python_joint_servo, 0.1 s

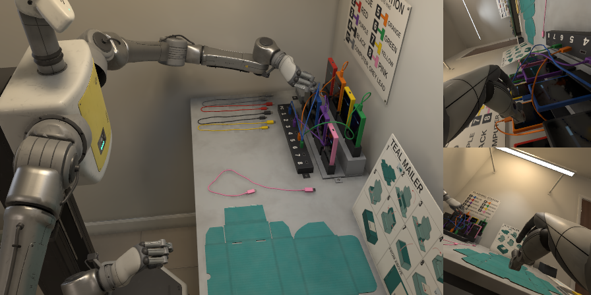R joints -15 68 -69 120 -111 -75 145, 278 -237 98, 84 31 -44, 47 -2 88, 9, tips 17 33 122, 18 68 124, 7 47 81, -11 44 71. L joints 39 54 -40 63 -31 41 20, 798 336 201, 90 -20 -38, 16 98 -13, 9, tips 17 -32 122, 18 -70 124, 6 -47 80, -11 -43 71. Torso joints 805. Base. Camera 398 -912 1025, 4 76 -65, 100 -8 -4
right.servo_j([-0.257, 1.192, -1.213, 2.092, -1.939, -1.302, 2.535])
right.gripper.move(0.009)
right.move_thumb(0.017, 0.033, 0.122)
right.move_index(0.018, 0.068, 0.124)
right.move_middle(0.007, 0.047, 0.081)
right.move_ring(-0.011, 0.044, 0.071)
left.servo_j([0.672, 0.947, -0.697, 1.105, -0.542, 0.712, 0.343])
left.gripper.move(0.009)
left.move_thumb(0.017, -0.032, 0.122)
left.move_index(0.018, -0.070, 0.124)
left.move_middle(0.006, -0.047, 0.080)
left.move_ring(-0.011, -0.043, 0.071)
torso.move(0.805)
base.move(0.000, 0.000, 0.000)

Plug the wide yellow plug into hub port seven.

left.servo_j([0.654, 1.007, -0.708, 1.177, -0.576, 0.710, 0.353])
left.move_thumb(0.017, -0.033, 0.122)
left.move_index(0.018, -0.069, 0.124)
